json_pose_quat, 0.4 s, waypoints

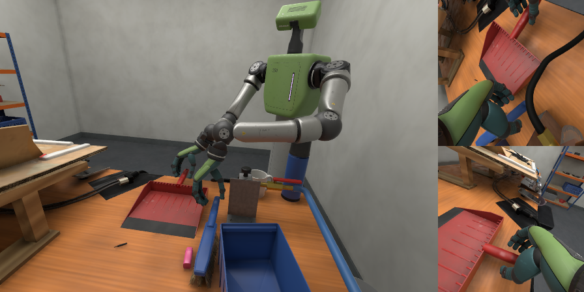R 650 -15 59, 25 28 -93, 74 -67 0, 44, tips 15 18 125, 21 76 125, 4 77 125, -12 77 122, -27 79 109. L 651 222 85, -11 46 -88, -68 61 41, 44, tips 15 -18 124, 21 -76 125, 4 -77 125, -12 -77 122, -27 -79 109. Camera 976 689 477, -55 -76 -34, -82 57 5
{"right": {"position": [0.650, -0.015, 0.059], "rotation": [0.077, -0.898, -0.396, -0.176], "gripper": 0.044, "thumb": [0.015, 0.018, 0.125], "index": [0.021, 0.076, 0.125], "middle": [0.004, 0.077, 0.125], "ring": [-0.012, 0.077, 0.122], "little": [-0.027, 0.079, 0.109]}, "left": {"position": [0.651, 0.222, 0.085], "rotation": [0.037, -0.371, 0.896, 0.242], "gripper": 0.044, "thumb": [0.015, -0.018, 0.124], "index": [0.021, -0.076, 0.125], "middle": [0.004, -0.077, 0.125], "ring": [-0.012, -0.077, 0.122], "little": [-0.027, -0.079, 0.109]}}

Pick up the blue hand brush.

{"right": {"position": [0.652, -0.013, 0.051], "rotation": [0.076, -0.900, -0.392, -0.176], "thumb": [0.015, 0.017, 0.125], "ring": [-0.012, 0.076, 0.122]}, "left": {"position": [0.649, 0.232, 0.067], "little": [-0.027, -0.080, 0.109]}}
